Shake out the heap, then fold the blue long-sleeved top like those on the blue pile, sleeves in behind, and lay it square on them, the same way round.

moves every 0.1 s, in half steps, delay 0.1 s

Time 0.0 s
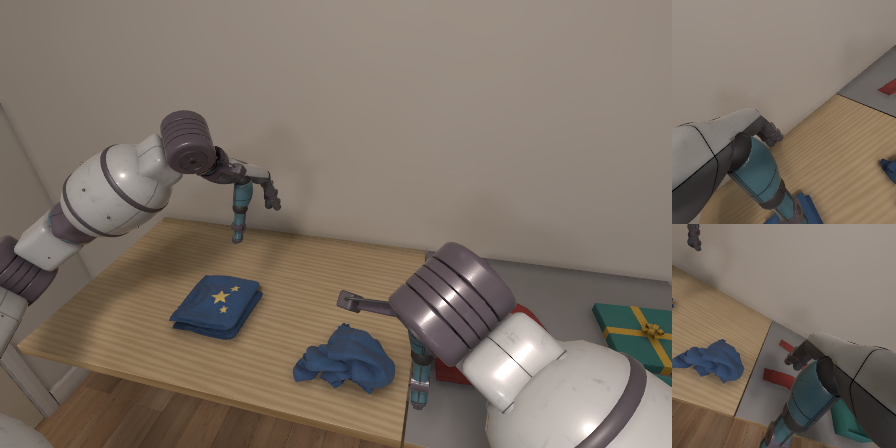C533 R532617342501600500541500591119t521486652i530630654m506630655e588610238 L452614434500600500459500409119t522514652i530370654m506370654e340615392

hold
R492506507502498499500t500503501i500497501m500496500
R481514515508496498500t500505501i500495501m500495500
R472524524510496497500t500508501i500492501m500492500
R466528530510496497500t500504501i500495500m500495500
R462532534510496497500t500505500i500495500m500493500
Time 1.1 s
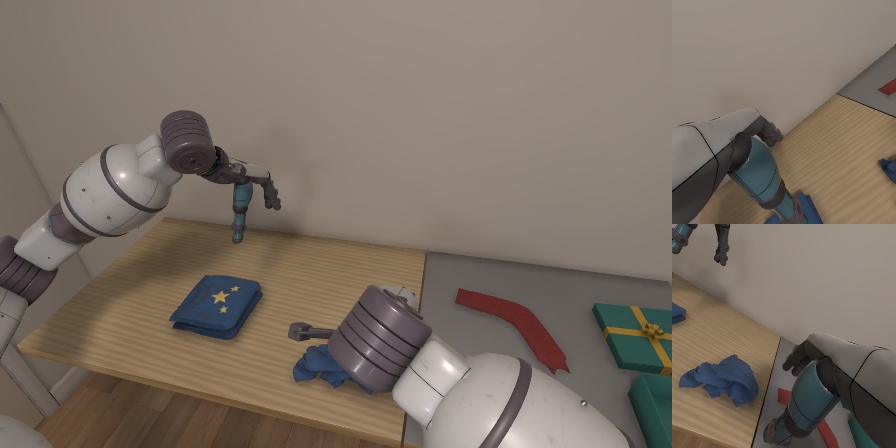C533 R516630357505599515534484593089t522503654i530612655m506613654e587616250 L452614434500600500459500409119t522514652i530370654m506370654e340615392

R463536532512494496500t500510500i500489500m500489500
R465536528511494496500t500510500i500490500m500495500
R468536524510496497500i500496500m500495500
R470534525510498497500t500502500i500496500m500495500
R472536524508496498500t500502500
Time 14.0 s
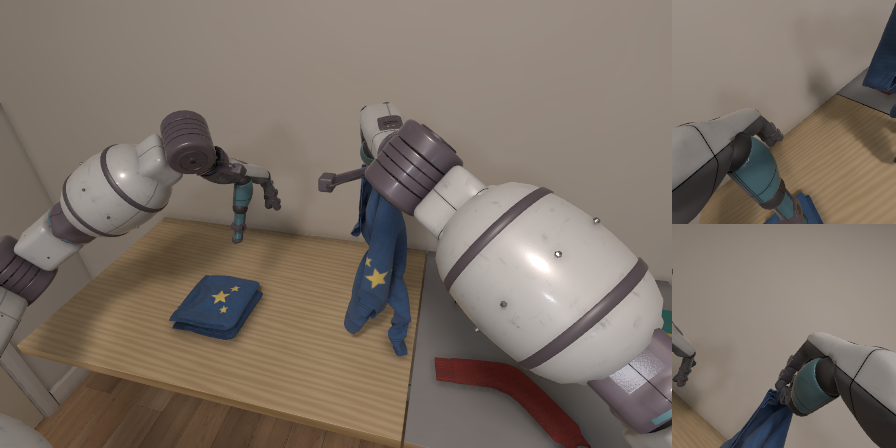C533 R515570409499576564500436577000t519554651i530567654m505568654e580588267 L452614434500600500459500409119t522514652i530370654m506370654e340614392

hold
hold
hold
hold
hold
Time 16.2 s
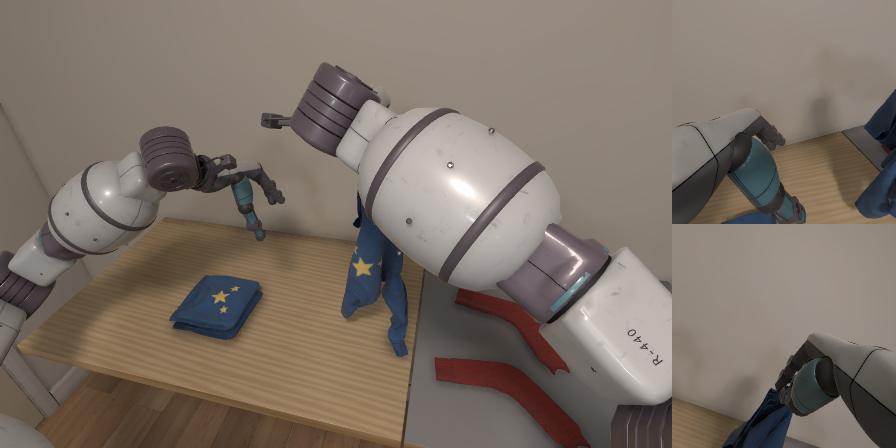C533 R513567414515587547535451580000t519554651i530568654m505568654e566571285 L459609430536593504483511402103t522504653i530382657m506379655e336623391

R495494512490520503500 L517490489499488482500t500499500i500491498m500501500
R496492514492520502500 L516488491499488482500t500498500i500495499m500504500e500504500
R497490511492518502500 L517488489499490482500i500504499
R496492509492518502500 L514488488499490482500t500497500i500508500m500505500
R496492509492520502500 L517490489499490482500i500506499
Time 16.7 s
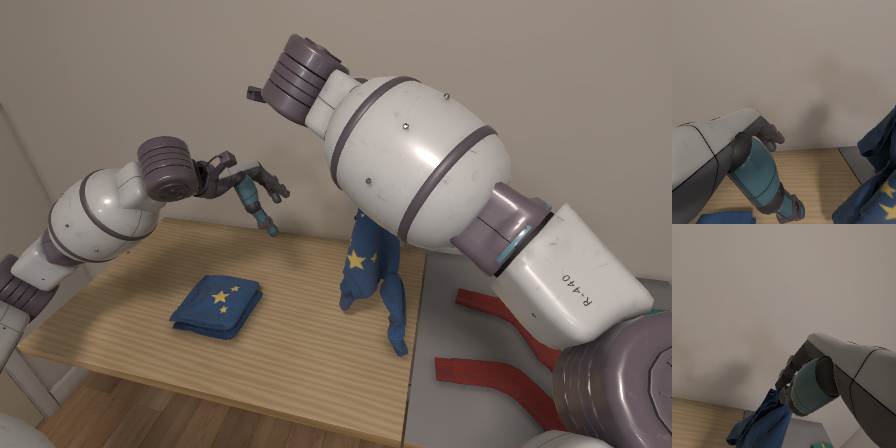C533 R512565417520591536552459575000t519554651i530568655m505568654e558568295 L465605427552585509496513401098t522499653i530378656m506384655e337625391

R496494509492520502500 L518490490499490482500t500496500i500506499m500504500
R496494509493520504500 L518490490499488482500t500498500i500499500m500501500
R496494509493520504500 L517488489502488483500t500487501i500505501m500505500
R498494508492518502500 L517488486502490483500t500499500i500501500m500502500
R498494505492518502500 L517490489499490482500t500498500i500504500m500504500
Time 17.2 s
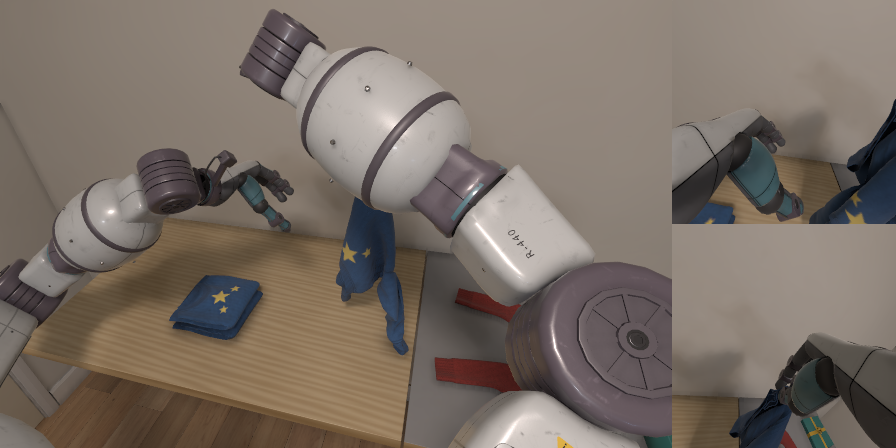C533 R511563419522594526567466566000t519554651i530568655m505568654e549562303 L470601424564575515509513401087t522494654i529385655m506389655e340629392

R499496503494512501500 L515492490499490482500i500505499
L515492490499490482500t500496500i501500500
L517492489499488482500t501483499i500508500m500506499
L517492489499488482500t500500499i500499500m500503500
L516492491501490481500t499501499i500502499m500503500e514510501
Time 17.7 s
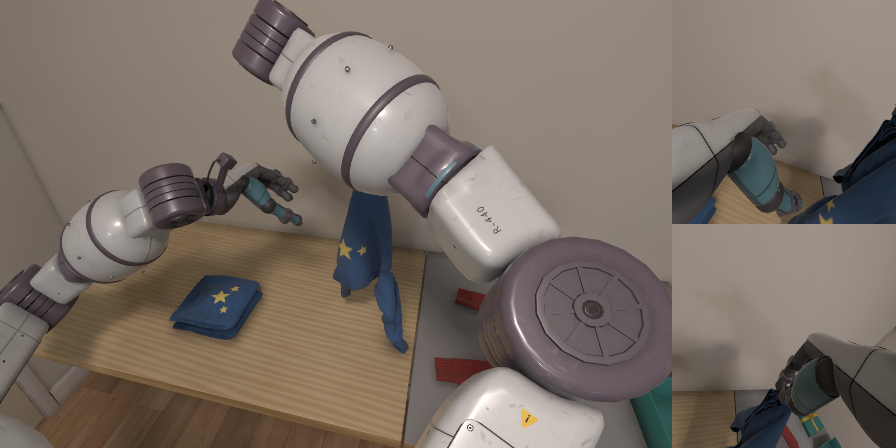C533 R511562419523595520572470562000t519554651i530568655m505568654e545560306 L474598422574563522520510403075t522487654i530391655m506394655e345633392

L514492492501490481500t499504500i500502499m500502500
L513492491499490482500
L513494491499490482500t500497500i500505500m500503500
L511496492500488484500t500496500m500501500
L511496492500488484500t501488499i500508500m500504499
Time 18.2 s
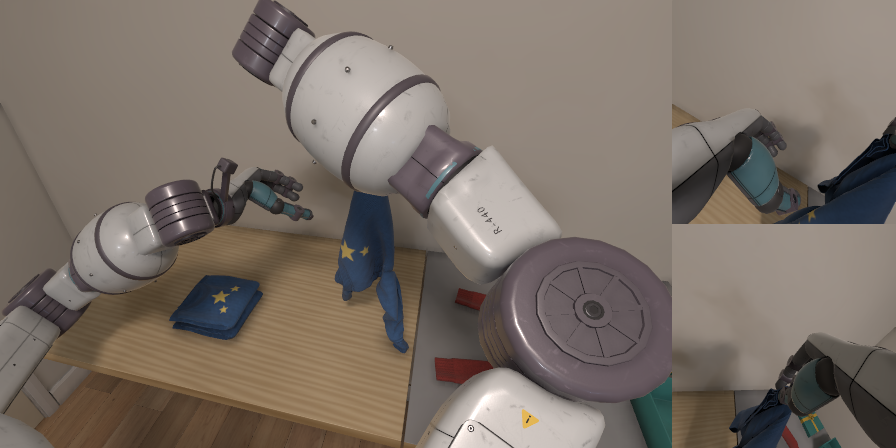C533 R511562419523595520572470562000t519554651i530568655m505568654e545560306 L478596420582550529531505405069t521486653i530396654m506398654e349637393

L510496493499490482500t500499500i500501500m500501500
L508496493499490482500t499500500i500503500m500502500
L505498497t499504500
L502500499501498497500t500501500
hold
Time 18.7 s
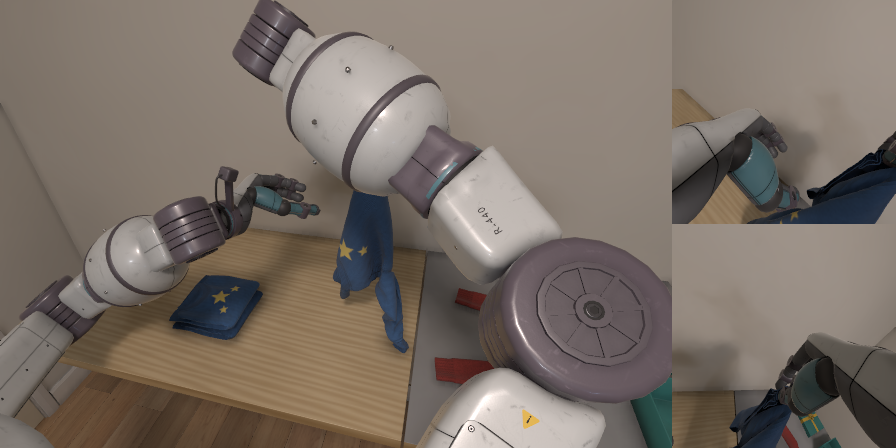C533 R511562419523595520572470562000t519554651i530568655m505568654e545560306 L481594418585538537540500408061t521482653i530401654m506401654e355641393

hold
hold
hold
hold
hold
hold
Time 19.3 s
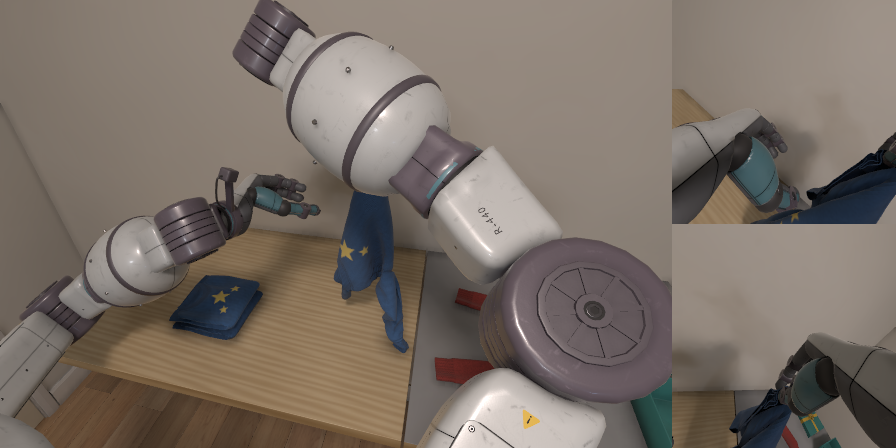C533 R511562419523595520572470562000t519554651i530568655m505568654e545560306 L481594418585538537540500408061t521482653i530401654m506401654e355641393

hold
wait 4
L514504508500504500500t500498500i500502500m500502500
L527508517500510500500t500496500m500501500e500504500
L537512523500514500500t501484498i500510499m500505499e502506499
L540512524500514500500t500498500i500502500m500502500e506508499
